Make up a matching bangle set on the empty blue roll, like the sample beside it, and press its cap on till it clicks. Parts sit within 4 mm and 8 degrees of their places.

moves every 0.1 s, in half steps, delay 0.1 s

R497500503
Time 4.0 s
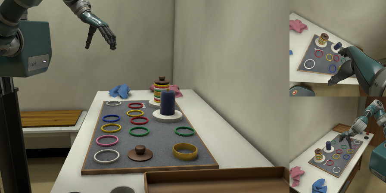C515 R452519505499600499598501479096t515488623i521606624m504606625r487607622l472604602e430463427

R508502497500494500500t500505501i500495501m500495500r500495500l500497502
R527508489499486499500
R539528482499480499500i500495501m500495500r500495500l500497502
R543552480500474500500t500505500i500496500m500495500r500495500l500496502
R545572479500468500500t500506501m500499500
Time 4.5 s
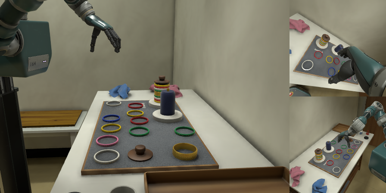C515 R458523502499600499599500490092t515493624i521600625m504601625r488601622l472601604e431467423

R547582479500468497500t500516502i500493501m500497500
R549586477500470497500t500504501i500499500e501570452
R549588477499470499500t500497499i500501500e497566456
R549588477499468499500e494566459
R549588477500468497500
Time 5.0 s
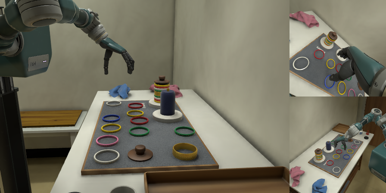C515 R471545495500600499598501519082t515500625i521596626m504598625r488598622l472598606e432485410

R549586477500470497500
R550586476499470499500
R547582479499470499500
R540578480500472497500e495542490
R528566488501482499500
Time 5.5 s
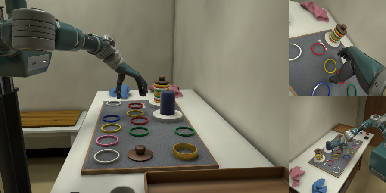C515 R484568489501600499589500546086t515497624i521597626m504597625r488598622l472598606e431502403

R514554494501492499500
R504536498
hold
hold
R499498504
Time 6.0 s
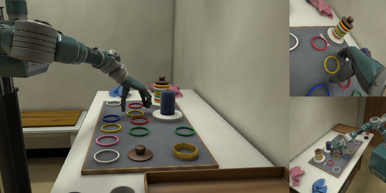C515 R487578487502600500586499552086t515497624i521597626m504597625r488598622l472598606e431509402

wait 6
R497498503
hold
hold
R497500503
R499502504
R500506506
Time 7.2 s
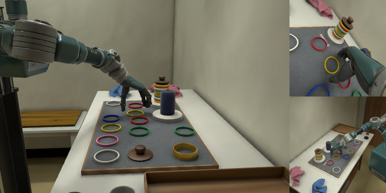C515 R487578488502600500586499552086t515497624i521597626m504597625r488598622l472598606e431509402

R500508506
R500510506
R500510506
R500510506
R500508506
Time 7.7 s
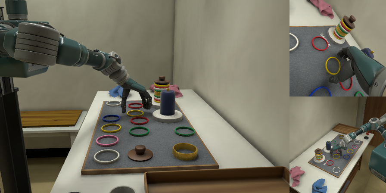C515 R487580489502600500586499552086t515497624i521597626m504597625r488598622l472598606e432510403

R499508504
R497508503
R497508503
R497508503
R499508501
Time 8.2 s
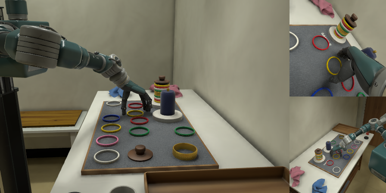C515 R487583489502600500586499552086t515497624i521597626m504597625r488598622l472598606e432512404

R499506501
R500506503
R500506503
R497508503
R499500501
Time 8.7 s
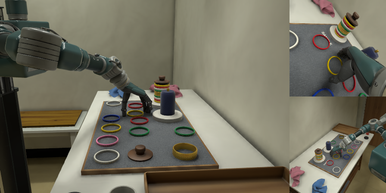C515 R488584489502600500586499552086t515496624i521597626m504597625r488598622l472598606e432513404

hold
R499500501
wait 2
Rt500500501
Rt500505501i500498500m500497500r500497500l500501500
Rt500509500i500493500m500492500r500492500l501496502
Rt500511500i500489500m500489500r500489500l501492503
Rt500501500i500500499m500499500r500495500l501493503
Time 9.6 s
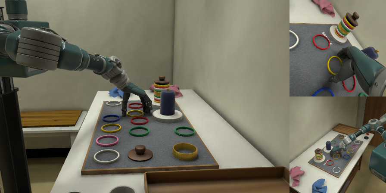C515 R487584489501600499586499552081t515498625i521594626m504594625r488595622l472598606e432513404

Rt501507501i500498500m500498500r500496500l500494502
Rt501512500i500495500m500497500
Rt501514500
hold
R500498503t501511500i500494500m500496500r500495500l500496500
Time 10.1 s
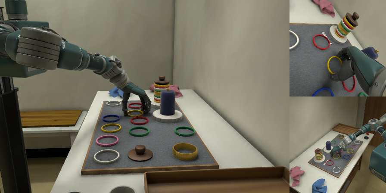C515 R487584489501600499586499552067t515506625i521588625m504587625r488587622l473589609e432513404

R501472501
R504438501i500493500
R513410498499502499500l500499500
R524400495500506500500e497436503
R532396492500506500500t500511499e497438506
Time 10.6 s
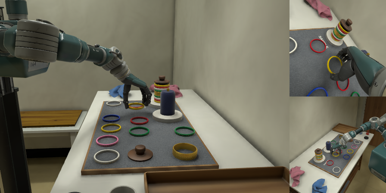C515 R489573489502600499586499551066t515507625i521587625m504587626r488582622l473584609e432507403

R539400490500506500500
R555418485499510501500
R574440479499514501500
R590470474500516500500t500509500i499494500
R592496471500518500500t500508500i499495500e527502536
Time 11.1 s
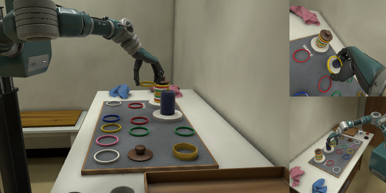C515 R502550485501600499590500544065t515507624i521588625m504587626r488582622l473584609e432495407

R576508478499516499500t500506500i500496500m500497499e525506534
R555506485499510499500
R525504493
R507502498i500495500
hold
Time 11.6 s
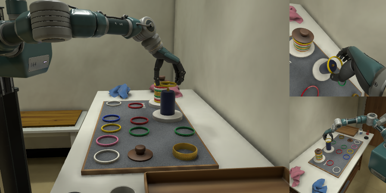C515 R520550479500600499594501534066t515506624i521588625m504587625r488582622l473584609e438496413

R497500503499502499500
R497500503
hold
hold
R499516504
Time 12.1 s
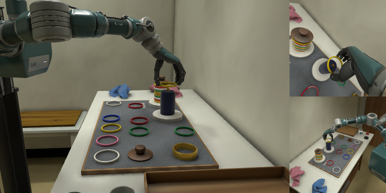C515 R520551479501600498594500533066t515506624i521587625m504587625r488582622l473584609e438496413

R500532506
R500538506
R499534504
R497540503
R497546503
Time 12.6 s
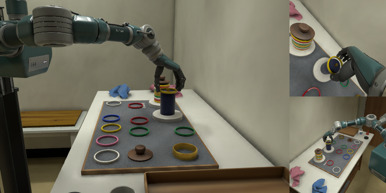C515 R521558480500600498594500533066t515506624i521587625m504587625r488582622l473584609e438500414

R499556501e506522505
R499560501
R499552501
R499540501
R499522501i499496500
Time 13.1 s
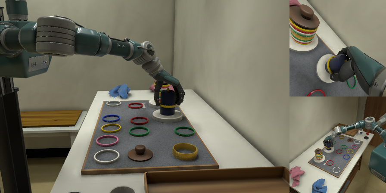C515 R521572480500600498594500533066t515506624i521587625m504587625r488582622l473584609e440506415

hold
hold
hold
R499500501t500503500i500498500m500499500
R499502501t500499500i501500500m501500500
R497500503i500501500m500501500r500501500l500501500
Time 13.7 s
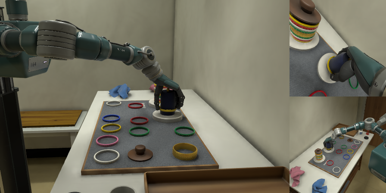C515 R521575479501600498594500533067t515506624i521588625m504587625r488582622l473584609e440508415

R497492503t500499500i500502500m500502500r500502500l500502500
R497466503t500498500i499503500m500503500r500503500l500503500
R499438501t500497500i500503500m500503500r500504500l501500501
R500412503t500493500i500507500m500507500r500512500l500508498e494456497
R497402503i500505500r500511500e493448499
